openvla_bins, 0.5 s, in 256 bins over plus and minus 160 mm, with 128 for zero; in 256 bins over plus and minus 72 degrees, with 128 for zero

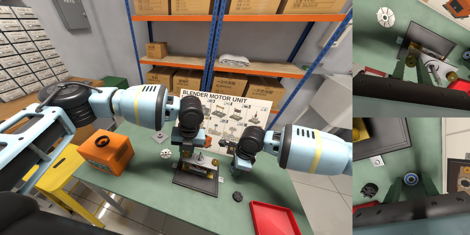R 264 233 537, 1 77 64, 30 -61 73, 46. L 39 142 469, -1 77 64, 99 8 -8, 26. Base. Head 12 40. Camera 1343, 0 -77 -64

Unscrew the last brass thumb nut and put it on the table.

128 128 128 128 128 128 106 128 127 127 128 104 108 32 128 128 128 128 128
